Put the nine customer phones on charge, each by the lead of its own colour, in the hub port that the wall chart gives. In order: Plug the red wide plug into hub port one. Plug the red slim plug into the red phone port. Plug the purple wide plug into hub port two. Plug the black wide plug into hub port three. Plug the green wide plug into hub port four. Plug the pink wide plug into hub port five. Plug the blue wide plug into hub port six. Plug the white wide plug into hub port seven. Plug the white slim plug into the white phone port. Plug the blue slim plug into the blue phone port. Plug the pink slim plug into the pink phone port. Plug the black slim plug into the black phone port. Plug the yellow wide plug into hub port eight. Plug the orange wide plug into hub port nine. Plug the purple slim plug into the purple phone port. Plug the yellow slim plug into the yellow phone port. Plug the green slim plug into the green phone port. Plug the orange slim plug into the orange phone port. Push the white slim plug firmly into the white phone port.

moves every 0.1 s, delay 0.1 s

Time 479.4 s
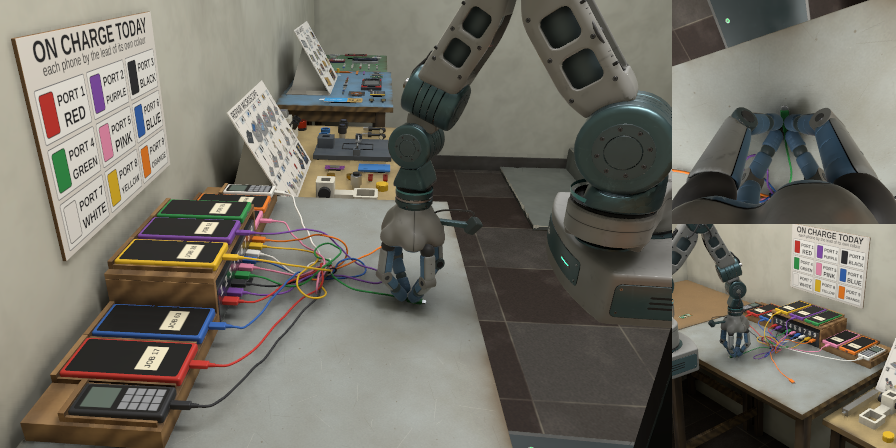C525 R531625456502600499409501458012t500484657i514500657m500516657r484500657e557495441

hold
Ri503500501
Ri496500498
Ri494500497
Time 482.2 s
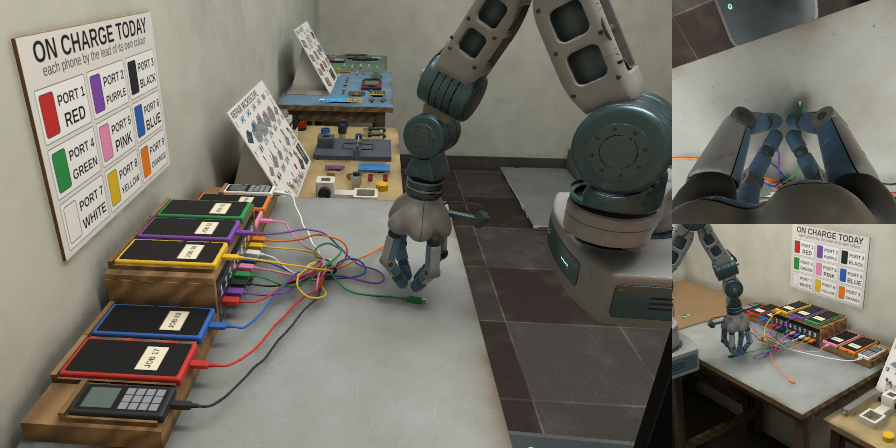C525 R532622461494600503410496458014t500484657i517500657m500517657r484500658e562492442

Rt500505500i496500500m500496500r505500500
Rt500505500i496500500m500495500r505500500
Rt500505500i496500500m500495500r506500500
Rt500506500i495500500m500495500r506500499
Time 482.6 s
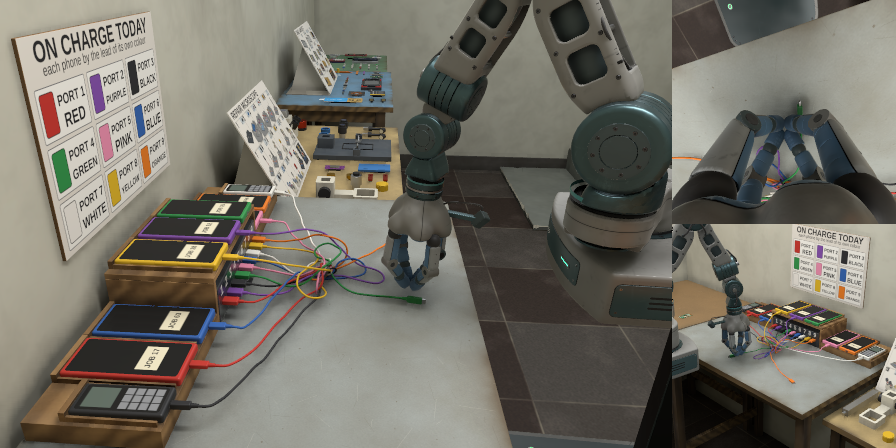C525 R532622461494600503410496458005t500488658i513500658m500513658r488500658e562492442

Ri495500500m500494500r506500499
Ri494500499m500493499
Rt500506497i494500497m500493497r508500496
Rt500508496i492500496m500491495r510500495
Rm500492495
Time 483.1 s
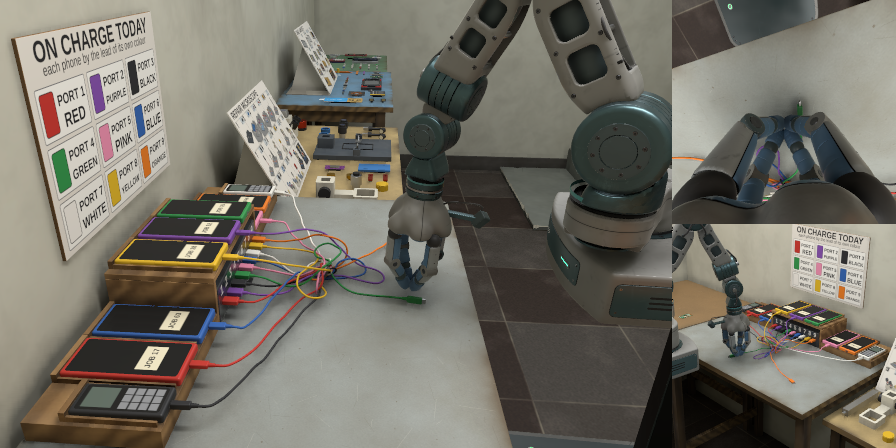C525 R532622461494600503410496458002t500490659i511500659m500511659r489500660e562492442

Ri492500496r510500495
R500500499m500492496
R500503496500498501500r509500495
R499506493500497501500t500507496e500503497
R498505492i493500496
R498502491500501500500t500506496
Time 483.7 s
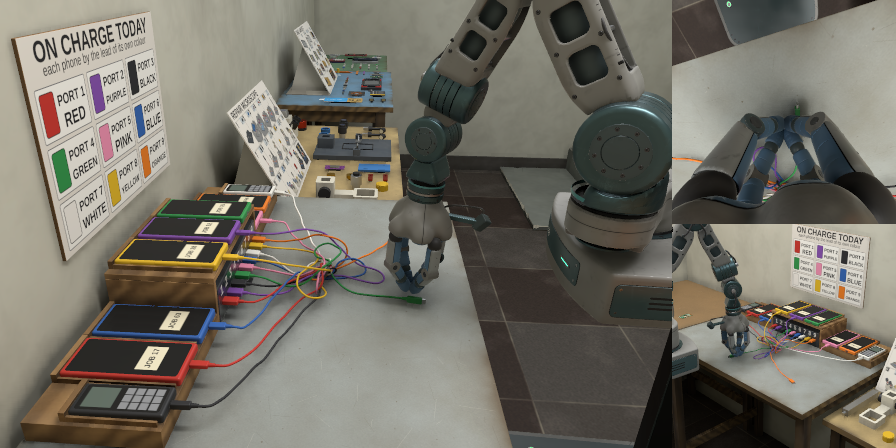C525 R532623459493600502411495455002t500490659i511500659m500511659r489500659e562493441

R497500491500502500500t500506497
R497500491500503500500m500493496r508500496
R497500491500503500500t500506497
R498500491500502500500
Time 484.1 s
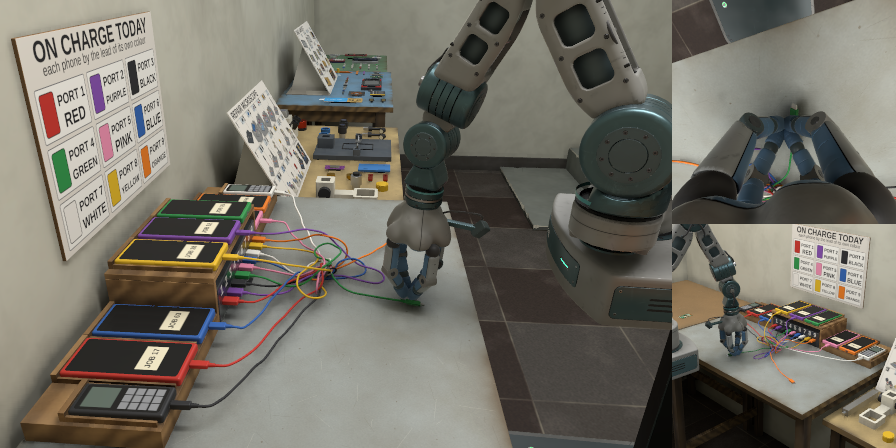C525 R530624456493600503409495458002t500490659i511500658m500511659r489500659e562494439

R498500492500502500500
R498500493500502500500t500505497i494500497
Rr507500496
R499500499
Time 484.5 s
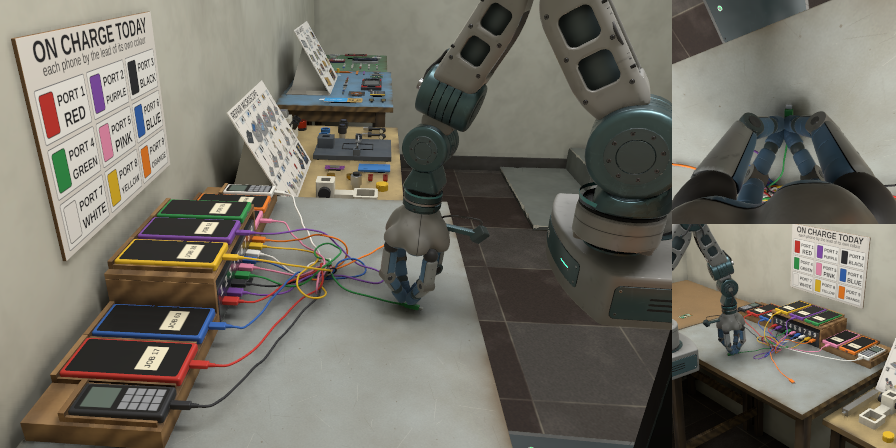C525 R530624452493600503408495461002t500490659i511500658m500511659r489500659e562494436

hold
R500500500t500505497r507500496
R500500500499501500500
R500501501495500501500m500494496
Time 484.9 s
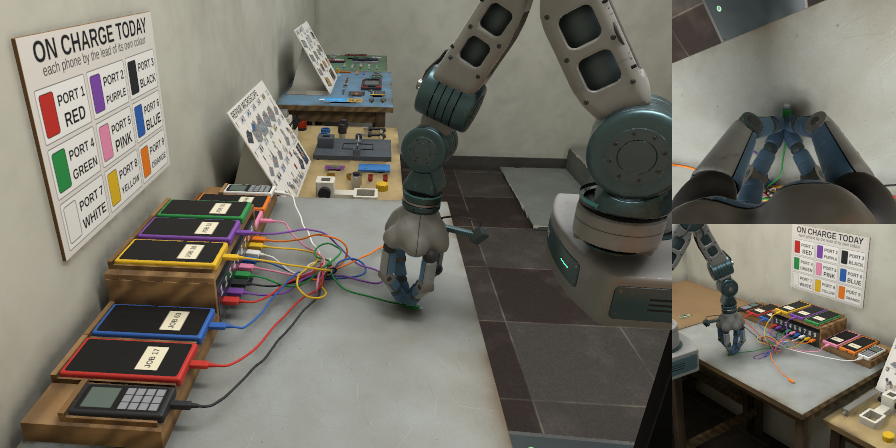C525 R529624452493600503408495461002t500490658i511500658m500511658r489500659e562494436

R499502503491499501500t500504498i495500497r506500497
R499502504490499500500t500501498i498500497m500497497r503500497
R499502504490499500500t500495499i503500499m500503499r496500499
R499502503490499501500t500491499i506500499m500506499r491500499
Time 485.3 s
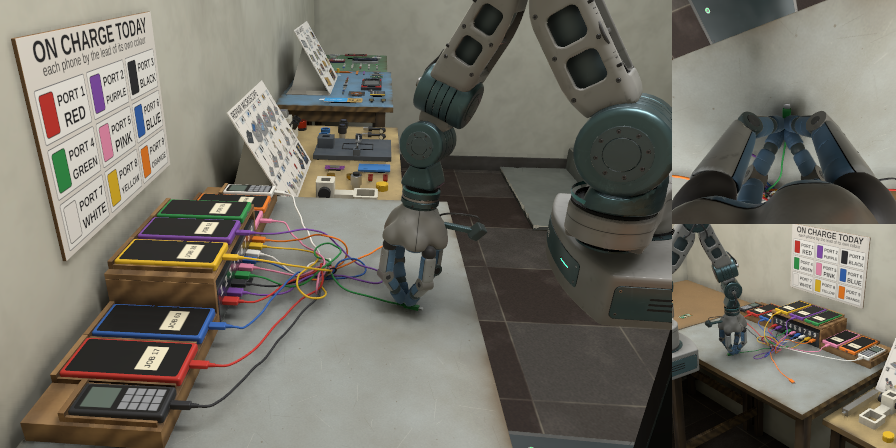C525 R529625452493599493408491461003t500489658i512500658m500511658r489500659e560494442

R499502503491499501500t500492500i506500500m500506500
R499501502494500500500t500496500r495500500
Ri502500500m500502500
Rt500501500r501500500
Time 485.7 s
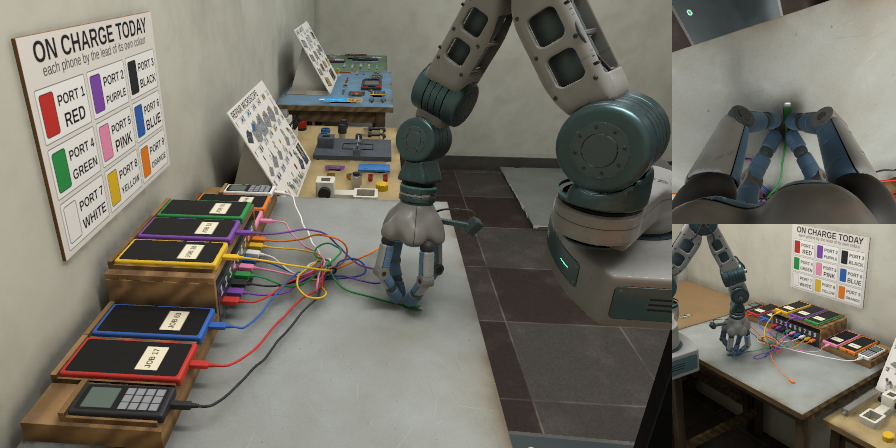C525 R529625453492598481409485462017t500481657i517500657m500517657r481500658e558496450

Ri499500500m500499500
Rt500502500
Rr501500500
Rr501500500
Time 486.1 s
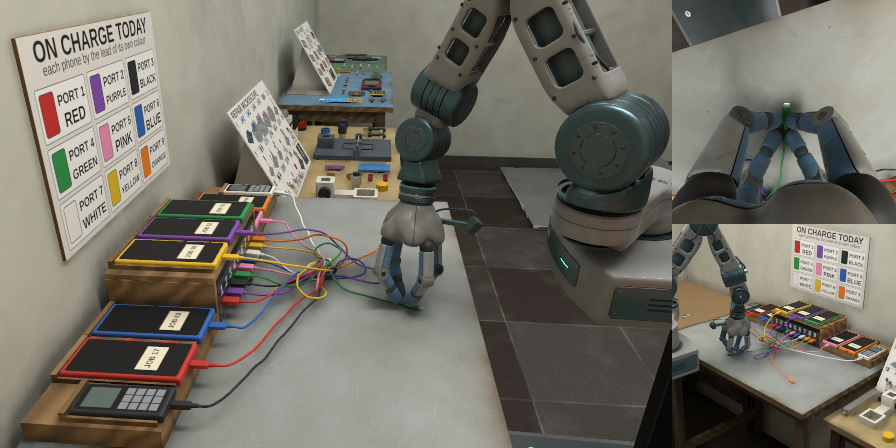C525 R529625453493598480409485462016t500482657i517500657m500517657r482500658e558496450

Rr501500500
R500501499r501500500
Rt500501500i499500500m500499500r501500500
R499502498r501500500
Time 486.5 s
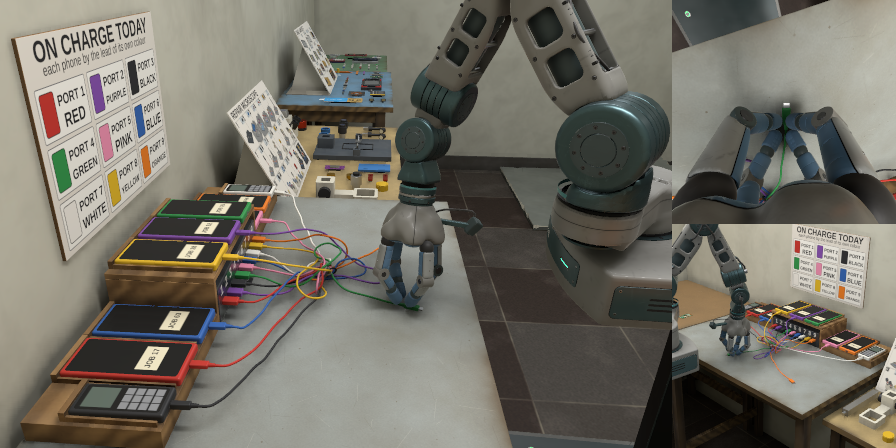C525 R529625453493598480409485462014t500483657i517500657m500517657r483500658e558496450

hold
Ri500500501
hold
Ri501500501
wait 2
R500501499502500500500i502500501
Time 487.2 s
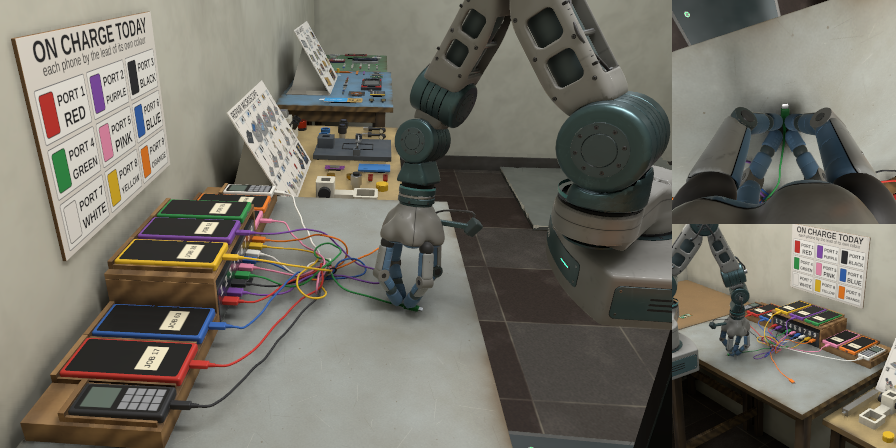C525 R529626452493598480409485462013t500484657i515500657m500516657r484500658e558496450

R500501499503500499500
R500500498504500499500
R500500498503500499500
hold
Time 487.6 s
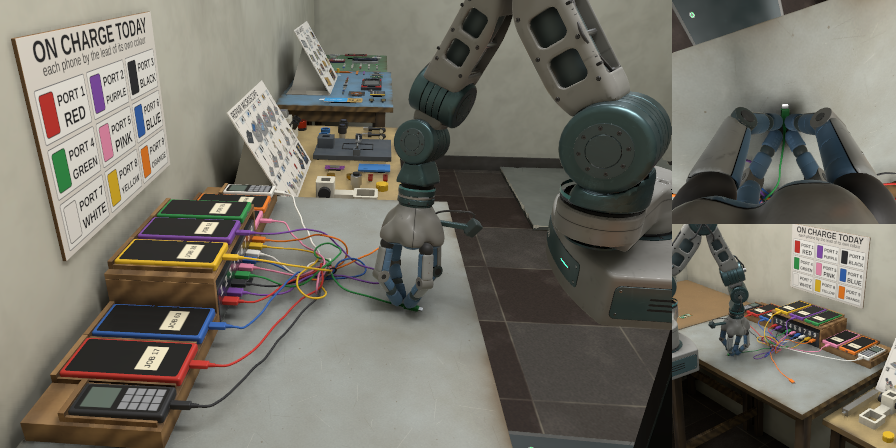C525 R528625452494598484408488462013t500484657i515500657m500516657r484500658e558496448

Ri503500502
Ri501500501
Ri499500500
R500500500502500500500t500496500i503500499m500504500r496500500
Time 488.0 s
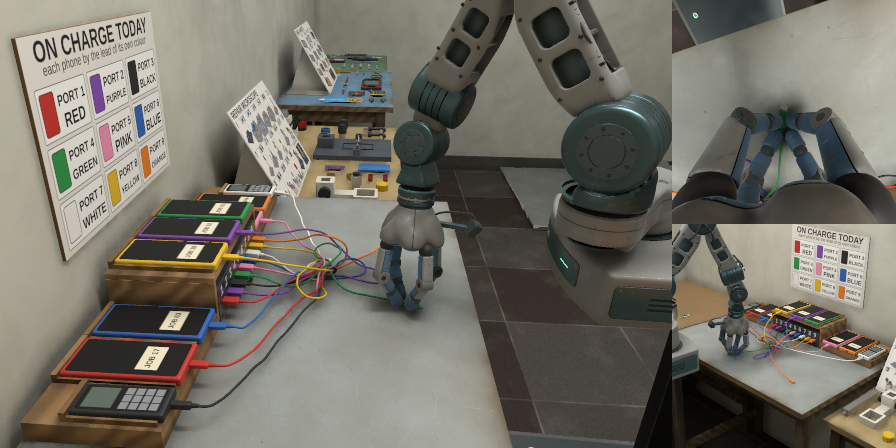C525 R529626452494599485408489461013t500484657i517500658m500516657r484500658e558496447

R498500499505499498500
R497500498507499496500
R496500498507499496500
R496500498508500496500
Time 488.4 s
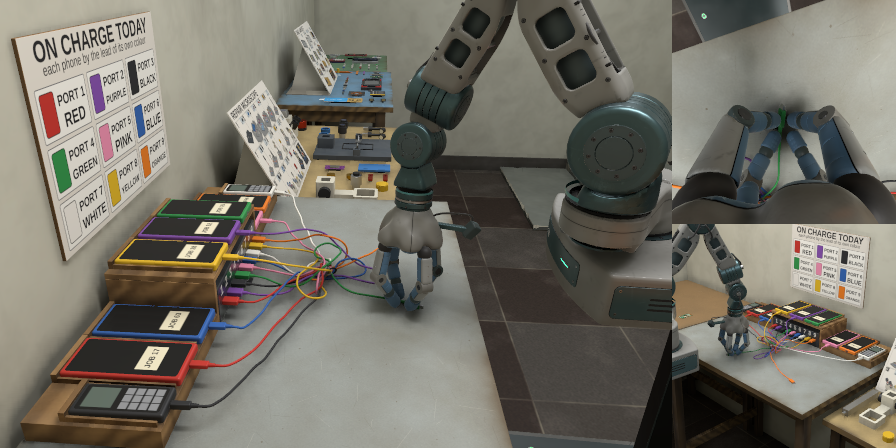C525 R528626451497600491409494460020t500480657i520500657m500519657r480500658e557496443

R497500497511500494500
R496500496511500494500
R496501494507500496500
R496501494
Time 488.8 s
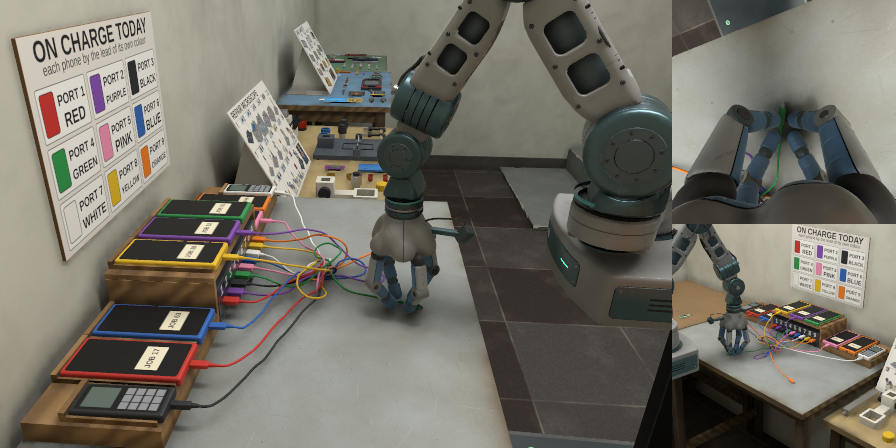C525 R527626450505600504409506460021t500480657i520500657m500520657r480500658e555497435

R497500493
R497500494
hold
hold
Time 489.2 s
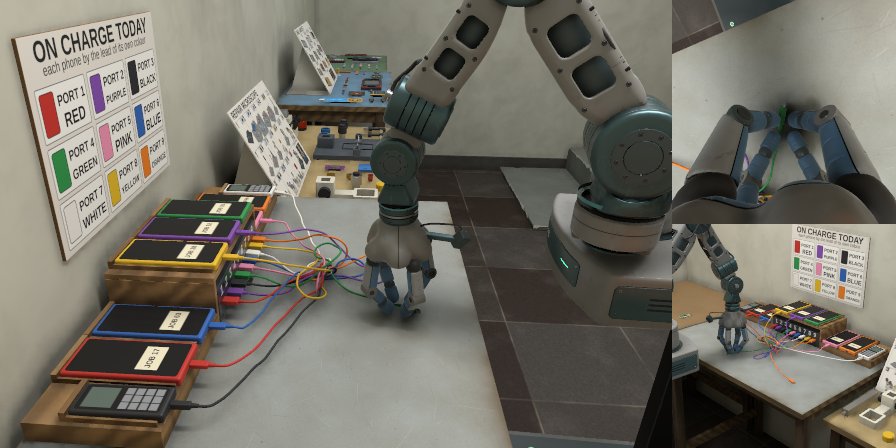C525 R525626448506600507409509460021t500480657i520500657m500520657r480500658e554498432

R500500500
hold
R500499500
R500497500
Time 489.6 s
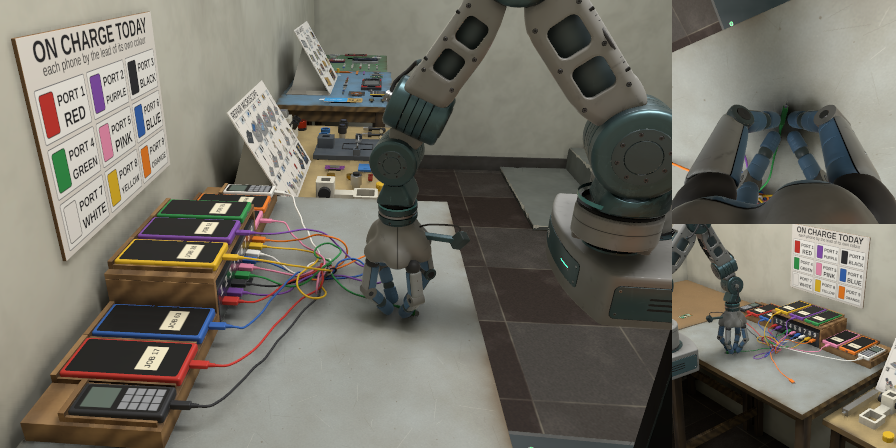C525 R525626448506600507409508460021t500480657i520500657m500520657r480500658e554498432

R501494500500501501500
R501490499499506505500
R500489497498510507500t500504500i495500500m500495500r505500500
R500493494498510506500
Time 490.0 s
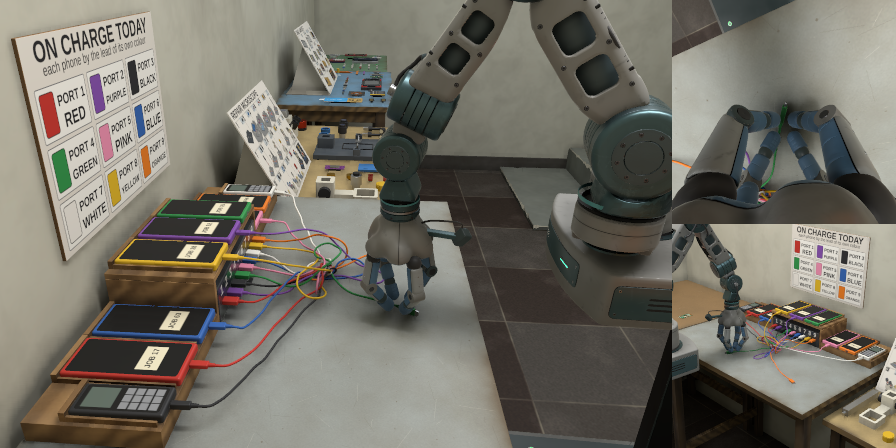C525 R525623447503600506407505463021t500480657i520500657m500520657r480500658e557496432

R499498492498508505500t500504500i495500500r505500500
R500501491499506505500t500504500i495500500m500495500r506500500
R500501493499505504500t500504500i495500500m500495500r505500500
R500501495499503502500t500504500i495500500m500495500r505500500
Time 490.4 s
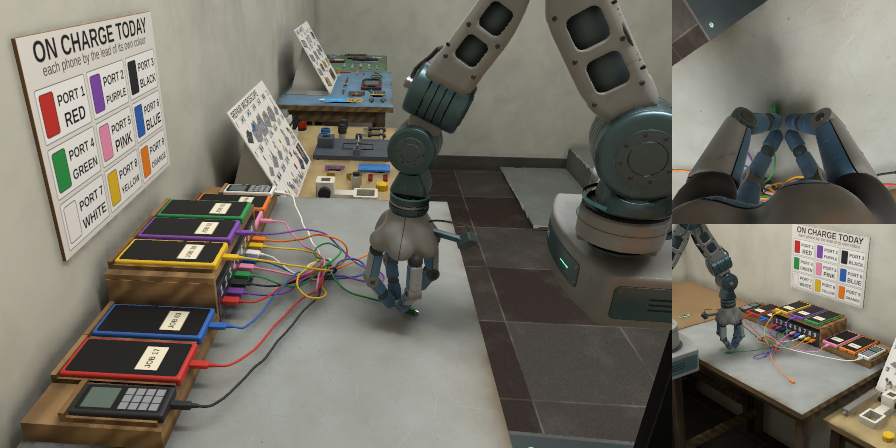C525 R525622444495600504403496475011t500485657i515500658m500515657r485500658e561494431

Rt500505500i495500500m500495500r506500500
Rt500505500i494500499m500494499r506500499
Rt500505500i494500499m500494499r506500499
Rt500503499i496500498m500496498r504500498
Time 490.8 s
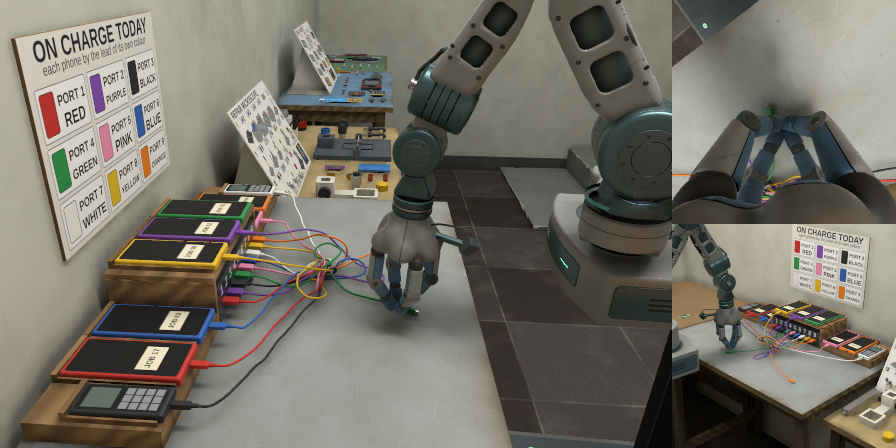C525 R525622443494600503403495478004t500488658i512500659m500512659r489500659e561494430

Rt500506497i492500496m500491496r509500496
R500501502i491500496r510500496
R501504505501501500500i491500496r510500496
R502506508
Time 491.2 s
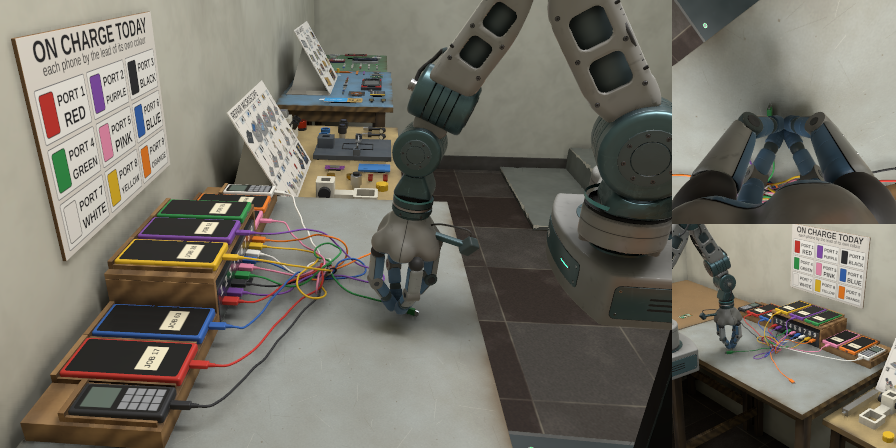C525 R525623444494600503403495478003t500489658i511500659m500511659r489500659e561494431

R503504508500499500500
R504501508500498500500i492500496r509500495
R505500508500498500500
R505500508500498500500t500505497m500492496
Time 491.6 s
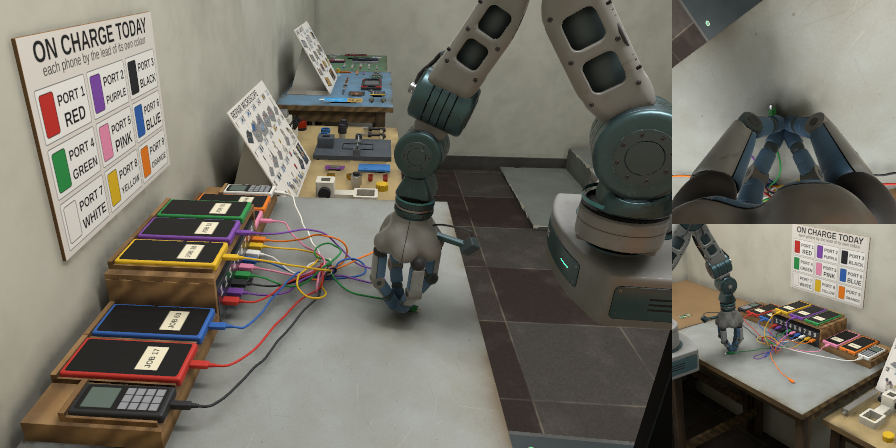C525 R526624447494600504403495477003t500489658i511500659m500511659r490500660e560494433

R505500509500498500500
R505500509500498500500r508500496e504501503
R505500508500498500500
R504500506t500504498
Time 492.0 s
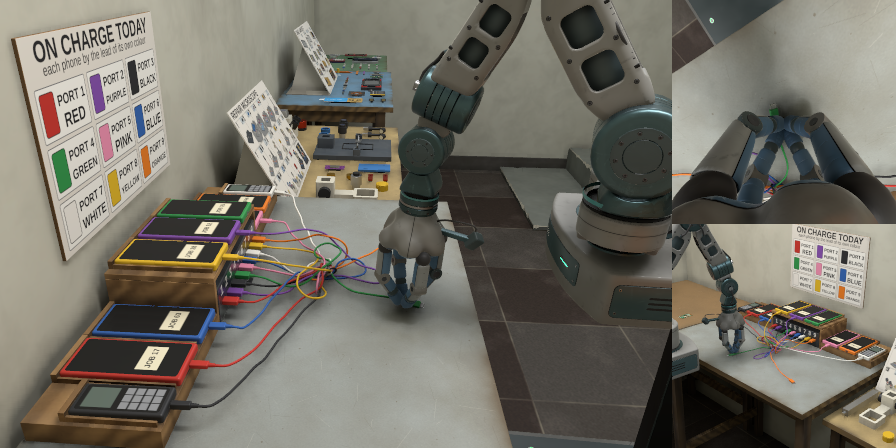C525 R528624451494600503404495474003t500489658i511500659m500511659r490500659e561494435

Rm500493496
R500500501500499499500i493500496
hold
hold
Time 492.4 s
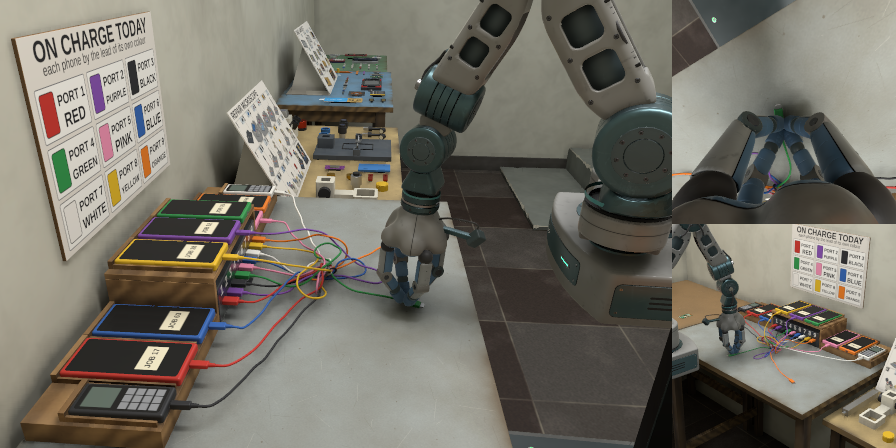C525 R529624452494600503404495473003t500489658i511500659m500511659r490500659e562494436

hold
hold
R500500502499495498500r507500495
R500501504498490496500
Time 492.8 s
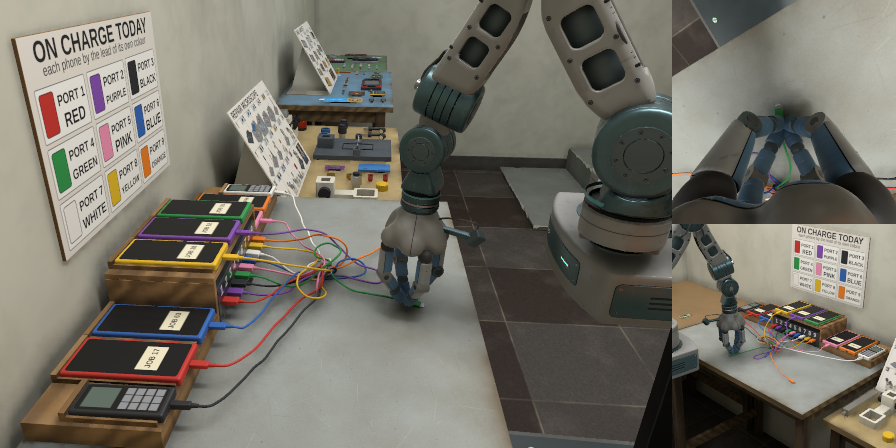C525 R529624452495600503404496472003t500489658i511500659m500511659r490500659e561494436

R499502505498489495500m500494496
R499502504498489495500r507500496
R500501501499493497500t500503498
hold
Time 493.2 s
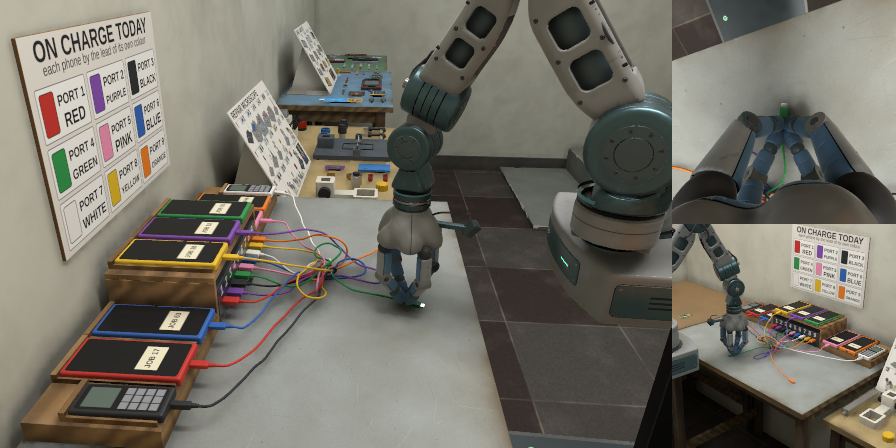C525 R529625453501600500410501457003t500489658i511500658m500511658r489500658e558495438

Rt500505497i491500496m500491496r509500496
Rt500508496i487500493m500486493r514500493
Rt500510495i485500492m500485492r516500492
R500500501500501499500m500485492
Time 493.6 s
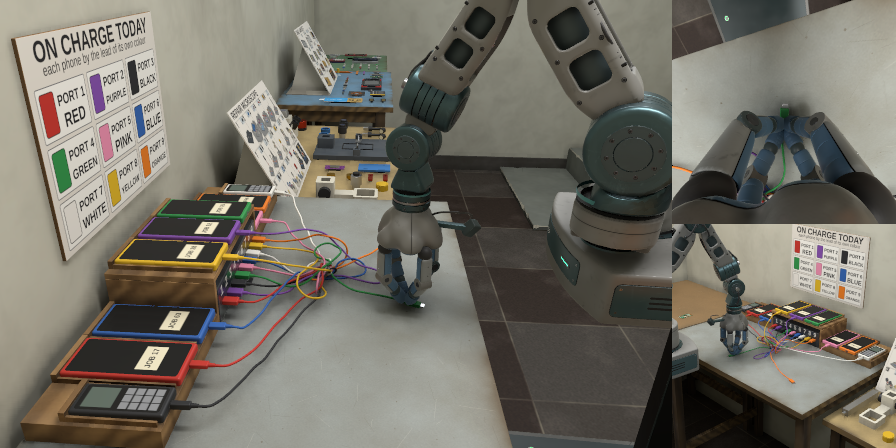C525 R529625453501600500410501456002t500489657i510500658m500511658r490500658e558495438

R500500501499503497500i485500492m500485492r516500492
R499501502498505495500
R498501502498503494500
R499502501498501493500t500510495i485500492m500484492r516500491
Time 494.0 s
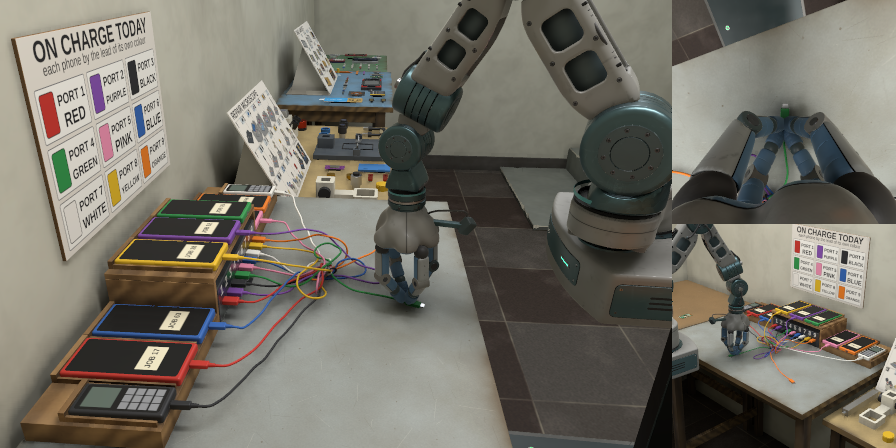C525 R529625454507600498408505461002t500490657i510500658m500510658r490500659e556496439

R499502500498500494500
R499503500498500495500
hold
hold
